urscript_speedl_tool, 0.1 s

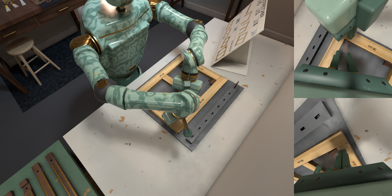R 68 638 322, -9 97 23, -89 3 -46, 0. L 114 615 382, -13 90 -42, -87 10 49, 21. Base. Camera 688, -6 82 57, 100 7 0

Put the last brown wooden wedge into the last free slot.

speedl(in_tool([-0.097, -0.022, 0.019, -0.16, 0.69, -0.82]), a=5) # right
rq_move(179) # right
speedl(in_tool([-0.195, -0.078, -0.119, 0.22, -0.36, 1.59]), a=5) # left
rq_move(164) # left
set_base([0.000, 0.000, 0.00])
